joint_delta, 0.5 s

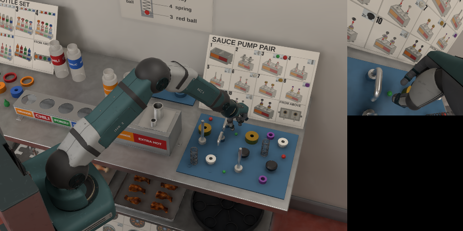R joints -1 55 86 3 0, 725 24 58, -1 0 -100, 100 1 -1, 12, tips 15 28 125, 15 66 126, 7 43 74. Torso joints 673. Base. Camera -166 -826 1350, 41 57 -71, 80 -61 -3

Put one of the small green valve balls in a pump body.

R501524487487500499t500500500i500500500 B500500500
